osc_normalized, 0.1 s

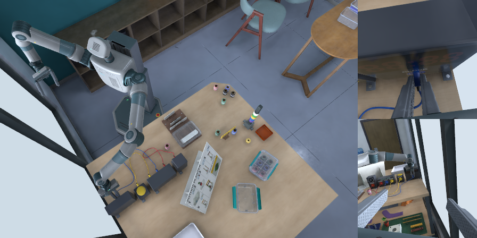R 409 -334 309, 50 84 -20, 78 -54 -33, 128. L 812 475 55, 19 42 -89, 91 -42 -1, 13. Base. Camera 738 951 1786, -35 -21 -91, -48 88 -2

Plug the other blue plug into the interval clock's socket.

[0.000, 0.000, 0.000, 0.000, 0.000, 0.000, -1.00, -0.008, -0.016, -0.001, 0.000, 0.000, 0.000, 1.00, 0.000, 0.000, 0.000]
